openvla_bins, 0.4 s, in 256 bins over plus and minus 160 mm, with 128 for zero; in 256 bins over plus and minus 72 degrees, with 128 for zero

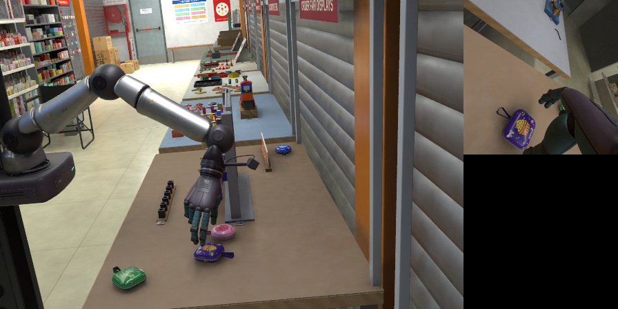R -64 194 1185, -5 91 41, -32 37 -87, 84, tips 15 -3 124, 24 96 125, 6 96 125, -10 40 66, -21 39 59. Base. Camera 617, -9 -95 -30

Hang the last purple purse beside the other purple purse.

129 132 132 126 128 134 222 128 128 128 128 128 128 128 128 128 128 128 128 128 128 128 128 128 128
